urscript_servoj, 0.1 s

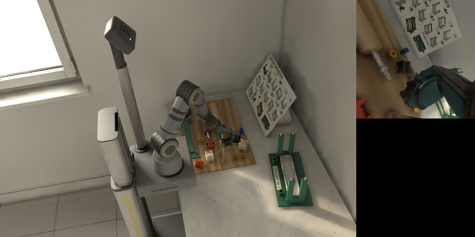R joints -24 31 21 129 81 -42 -60, 386 185 811, 3 -26 -97, 100 9 0, 31, tips 13 17 104, 17 61 105, 4 61 105. Torso joints 540. Base. Camera 102 -1190 2283, 2 74 -67, 98 -14 -12
servoj([-0.4160, 0.5423, 0.3617, 2.2579, 1.4224, -0.7245, -1.0548])
rq_move(155)
set_thumb([0.013, 0.017, 0.104])
set_index([0.017, 0.061, 0.105])
set_middle([0.004, 0.061, 0.105])
set_torso([0.540])
set_base([0.000, 0.000, 0.0000])

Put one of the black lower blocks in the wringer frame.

servoj([-0.3146, 0.4121, 0.3329, 2.2795, 1.1803, -0.4578, -1.2367])
rq_move(202)
set_thumb([0.015, 0.043, 0.096])
set_index([0.017, 0.043, 0.100])
set_middle([0.004, 0.052, 0.102])
